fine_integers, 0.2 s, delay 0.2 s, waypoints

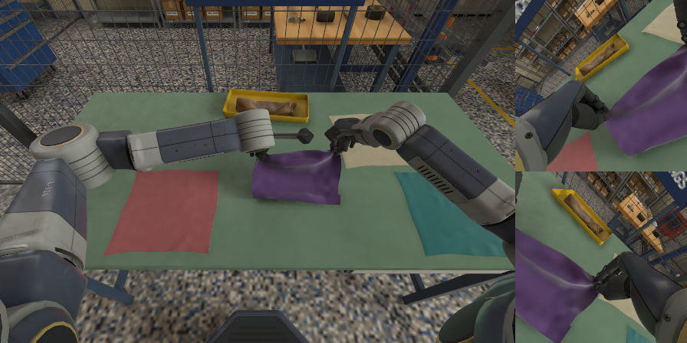R 557 -225 974, 7 0 -100, 99 11 7, 0, tips 15 41 124, 23 52 126, 4 51 125, -13 47 122, -27 48 109. L 543 -13 971, 6 0 -100, -100 3 -6, 0, tips 15 -39 125, 21 -50 126, 4 -48 124, -13 -47 122, -28 -49 109. Base. Head 0 52. Camera 110 -1 1451, 61 0 -79, 0 -100 0
55650,-22526,97351,20606,23020,804,0,1549,4076,12449,2250,5186,12611,402,5063,12520,-1284,4738,12182,-2711,4842,10948,54315,-1325,97074,-21505,22248,-646,0,1514,-3870,12458,2100,-4996,12552,352,-4790,12450,-1278,-4714,12190,-2793,-4931,10924,0,0,0,-11,9093

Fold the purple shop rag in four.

56831,-22230,102193,20570,22616,1254,0,1924,7232,10845,1886,3238,11699,467,4257,12126,-1283,4808,12180,-2749,4929,10947,55952,-1218,101470,-21344,22164,-895,0,1949,-7063,10845,1897,-3071,11673,524,-4193,12077,-1276,-4793,12187,-2776,-4955,10922,6,1,3,-11,9098
